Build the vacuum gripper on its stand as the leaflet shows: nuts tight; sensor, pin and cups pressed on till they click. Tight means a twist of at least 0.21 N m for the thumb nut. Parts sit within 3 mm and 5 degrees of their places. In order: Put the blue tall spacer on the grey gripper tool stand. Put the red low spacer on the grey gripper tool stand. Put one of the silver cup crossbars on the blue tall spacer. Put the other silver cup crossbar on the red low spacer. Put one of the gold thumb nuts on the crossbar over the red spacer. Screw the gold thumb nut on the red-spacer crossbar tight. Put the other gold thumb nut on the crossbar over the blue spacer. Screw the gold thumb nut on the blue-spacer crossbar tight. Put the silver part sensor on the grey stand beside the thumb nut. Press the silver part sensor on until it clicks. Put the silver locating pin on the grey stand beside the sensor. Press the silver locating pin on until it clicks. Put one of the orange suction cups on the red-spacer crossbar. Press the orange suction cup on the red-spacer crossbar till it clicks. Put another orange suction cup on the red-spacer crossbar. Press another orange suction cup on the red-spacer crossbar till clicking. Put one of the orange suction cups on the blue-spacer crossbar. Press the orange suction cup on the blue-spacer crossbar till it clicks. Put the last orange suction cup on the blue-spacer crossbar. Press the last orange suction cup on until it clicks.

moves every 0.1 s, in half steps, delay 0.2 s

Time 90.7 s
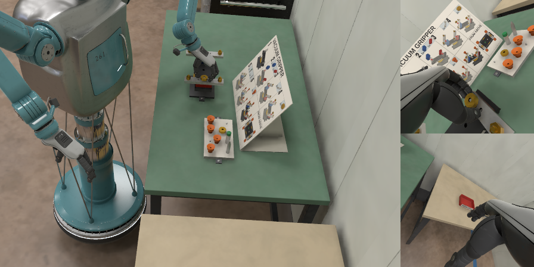C547 R435766456500600500588500452096t515488623i521606624m504606625e371668496 L534810619500600500404500527036t515478624i521427625m504428625e513732691

L499500498503378501500e539520401
L497502499501380502500e533492409
L499500498503380501500e529460411
L502498499503378501500e520462431
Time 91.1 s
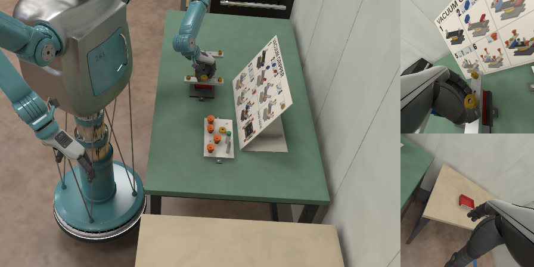C547 R435766456500600500588500452096t515488623i521606624m504606625e371668496 L534810618500600499425499434036t515478624i521428625m504428625e523738670

L502498499501376502500e510480457
L501500502499378503500e503494482
L503500501498380501500
L500500500500380500500
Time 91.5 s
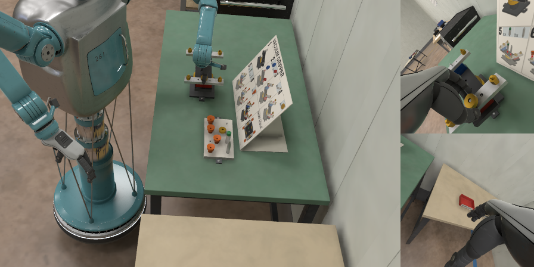C547 R435766456500600500588500452096t515488623i521606624m504606625e371668496 L534810618500600500503500400036t515478624i521428625m504428625e528732656

L500500500500380500500
L499500503500380500500
L499500503500380500500
L499500503500380500500
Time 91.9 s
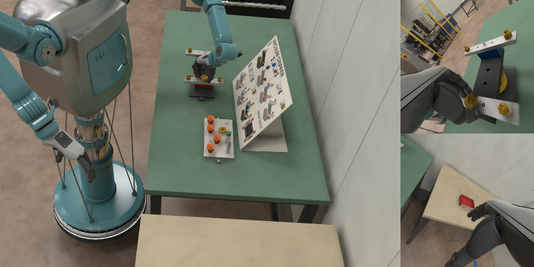C547 R435766456500600500588500452096t515488623i521606624m504606625e371668496 L534810618500600500579500439036t515478624i521428625m504428625e527734659

L499500503497380499500
L499500503497380499500
L498500501500384500500
L500498500498424501500
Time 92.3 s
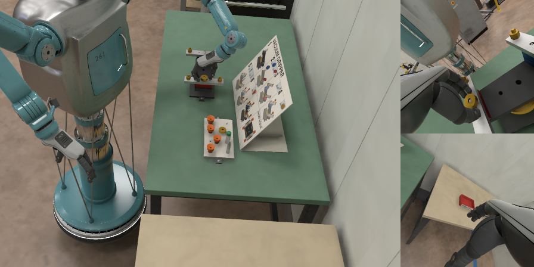C547 R435766456500600500588500452096t515488623i521606624m504606625e371668496 L534810619500600500597500522036t515478624i521428625m504428625e522736674

L500498500497470499500
L499500498
hold
Lt500498500m500502500
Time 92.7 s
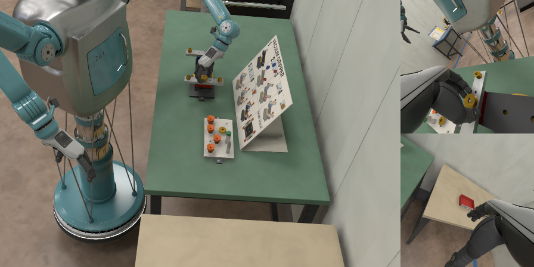C547 R435766456500600500588500452096t515488623i521606624m504606625e371668496 L534809619500600500570500571036t515478624i521428625m504428625e516735686

Lt500492500i500506500m500508500
Lt500496500i500508501m500504500
Lt500493499i500504500
L500500500500502500500t501484495i500508497m500504498
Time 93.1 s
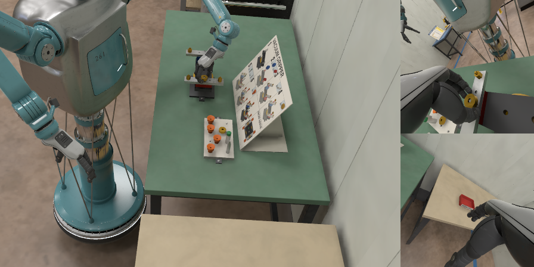C547 R435766456500600500588500452096t515488623i521606624m504606625e371668496 L534810619500600500570500571032t515476624i521429625m504430625e515735686

L500500500500506500500t502473491i500514495m500508497
L500500500500516500500t503473490i500516495m500509497
L499500498500554500500t502473490i499517495m501509497e526502457
L499500498500594500500i499518494m501509497
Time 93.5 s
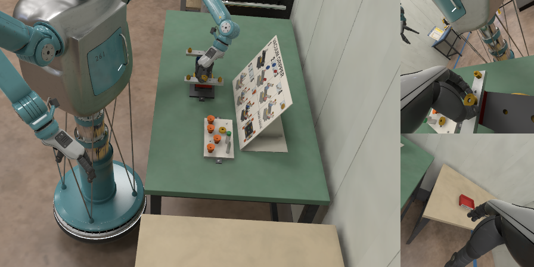C547 R435766456500600500588500452096t515488623i521606624m504606625e371668496 L534810619500600500572500570023t516471624i521433625m504434625e516735686

L501500497502616499500
L501500497502622499500t502473490
L499500498502624499500e529494418
L499500498502624499500
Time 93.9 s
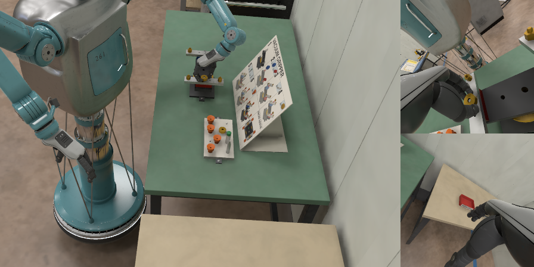C547 R435766456500600500588500452096t515488623i521606624m504606625e371668496 L534810619500600499595500530021t516471624i522434625m504435625e522736674

L499500498503622501500
L499500498503622501500
L497500499502622499500
L497500499500622500500e504480484
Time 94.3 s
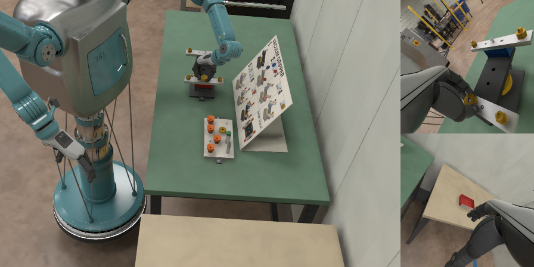C547 R435766456500600500588500452096t515488623i521606624m504606625e371668496 L534810619500600499584499445021t517471624i522434625m504435625e527735659

L498500501500622500500
L498500501500624500500
L498500501502622499500
L498500501502622499500e494472538
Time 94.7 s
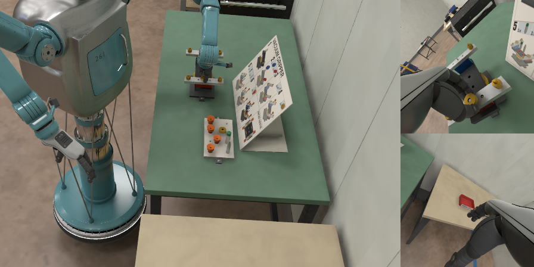C547 R435766456500600500588500452096t515488623i521606624m504606625e371668496 L534810618500600500511500401021t517470624i522434625m504435625e528731656

L498500501500622500500
L498500501498622501500e474490590
L498500501498620501500e453518622
L498500501500616500500e434532633
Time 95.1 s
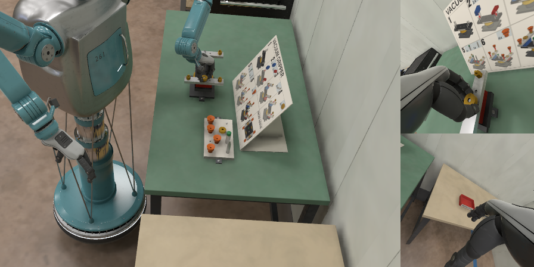C547 R435766456500600500588500452096t515488623i521606624m504606625e371668496 L534810618500600500429500429021t517470624i522434625m504435625e526726663

L498498501499578498500
L500498500499532498500t498474490
hold
hold
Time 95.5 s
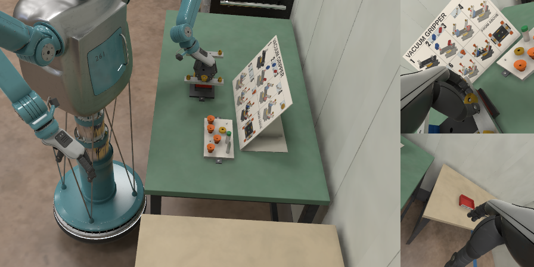C547 R435766456500600500588500452096t515488623i521606624m504606625e371668496 L533810619500600500400500508020t520469624i522433625m504435625e516730686

L500498500498530501500e475502533
L500498500498554501500t495475490
L500498500499542498500
L499498498499518498500
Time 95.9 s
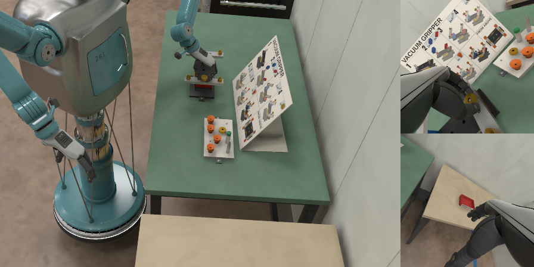C547 R435766456500600500588500452096t515488623i521606624m504606625e371668496 L533810619500600500402499518020t520469624i522434625m504435625e514730689

hold
hold
L499500498500530500500t494475490e477508525
L500500500500554500500
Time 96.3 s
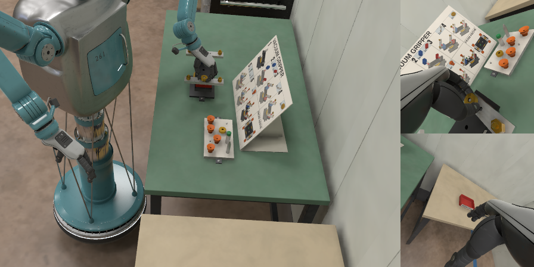C547 R435766456500600500588500452096t515488623i521606624m504606625e371668496 L533810619500600500407500536020t520469624i522434625m504436625e510730694

L500498500500542500500
L500498500500518500500t492475490
hold
hold
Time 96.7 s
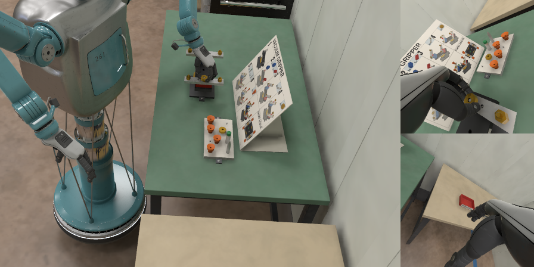C547 R435766456500600500588500452096t515488623i521606624m504606625e371668496 L534810619500600500418500557020t520469624i522434625m503435625e506731699

L500500500500530500500
L500500500500556500500
L500500500498544501500t490475490m502508497
L500500500500518500500
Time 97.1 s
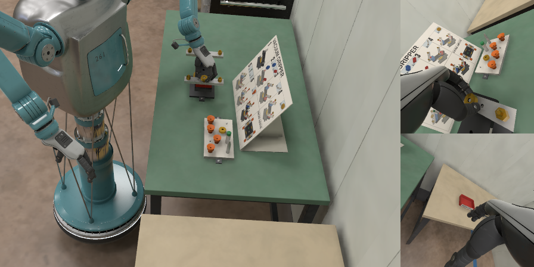C547 R435766456500600500588500452096t515488623i521606624m504606625e371668496 L534810619500600500423500564020t520469624i522434625m503435625e505730700

hold
Li499514495m501510496
Lt496482494i499511497m501508497
Lt497494498i499504499m500503499
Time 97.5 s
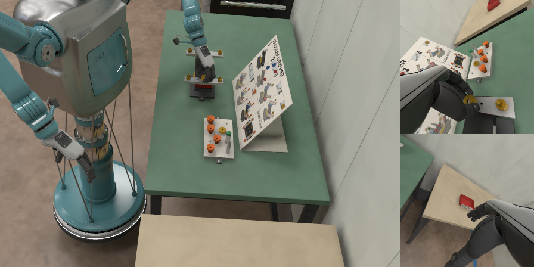C547 R435766456500600500588500452096t515488623i521606624m504606625e371668496 L533810618500600500437500578019t519469624i522436624m504434625e503730701

Lt500501500i500499500m500499500
Lt499501500i500499500
L502500503t499501500i500498500m500498500
Lt498502500i500498500m500497500
Lt498507500i500494500m500494500
Lt496513500i500488500m500491500
